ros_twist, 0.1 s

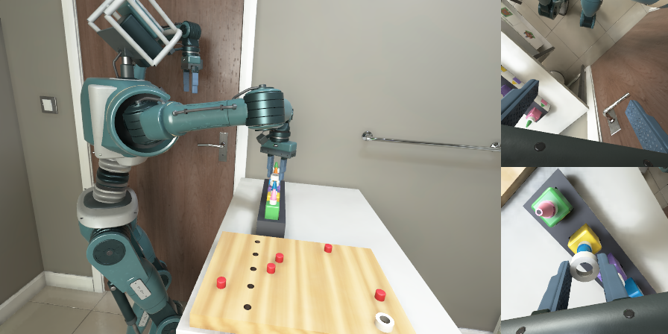R 461 -219 176, 0 0 -100, -50 87 0, 33. L 266 147 427, 0 0 -100, 0 100 0, 110. Base. Camera -46 -980 479, 45 84 -29, 89 -45 7

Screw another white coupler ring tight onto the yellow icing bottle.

right_twist: {linear: {x: 0.000, y: 0.000, z: -0.035}, angular: {x: 0.00, y: 0.00, z: 0.13}}
right_gripper: {position: 0.025}
left_twist: {linear: {x: 0.000, y: 0.000, z: 0.000}, angular: {x: 0.00, y: 0.00, z: 0.00}}
left_gripper: {position: 0.110}
cmd_vel: {linear: {x: 0.000, y: 0.000}, angular: {z: 0.00}}
